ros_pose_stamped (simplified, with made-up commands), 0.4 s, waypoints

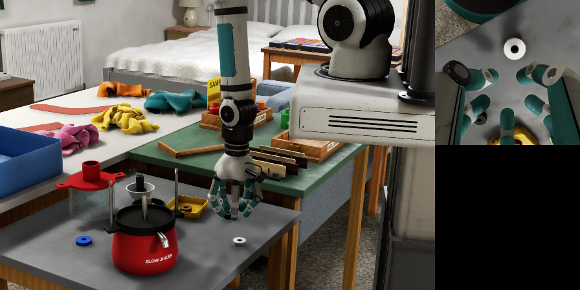R 308 -163 74, 0 0 -100, 99 -15 0, 44, tips 0 -30 146, 29 -10 146, 18 24 147, -18 24 147, -28 -10 147. Base. Camera 100 1291 712, 16 -94 -31, -98 -18 3
pose: {position: {x: 0.3085, y: -0.1632, z: 0.0741}, orientation: {x: -0.759, y: -0.651, z: 0.000, w: 0.000}}
gripper: {position: 0.0437}
thumb: {thumb_x: 0.0000, thumb_y: -0.0299, thumb_z: 0.1464}
index: {index_x: 0.0289, index_y: -0.0095, index_z: 0.1465}
middle: {middle_x: 0.0177, middle_y: 0.0243, middle_z: 0.1468}
ring: {ring_x: -0.0176, ring_y: 0.0238, ring_z: 0.1465}
little: {little_x: -0.0285, little_y: -0.0096, little_z: 0.1467}
base: {forward: 0.0000, left: 0.0000, turn_left: 0.000}

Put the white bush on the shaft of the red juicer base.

pose: {position: {x: 0.2896, y: -0.1260, z: 0.0713}, orientation: {x: -0.759, y: -0.651, z: -0.001, w: 0.000}}
gripper: {position: 0.0436}
thumb: {thumb_x: 0.0000, thumb_y: -0.0297, thumb_z: 0.1464}
index: {index_x: 0.0289, index_y: -0.0097, index_z: 0.1464}
middle: {middle_x: 0.0178, middle_y: 0.0243, middle_z: 0.1467}
ring: {ring_x: -0.0177, ring_y: 0.0239, ring_z: 0.1465}
little: {little_x: -0.0281, little_y: -0.0097, little_z: 0.1467}
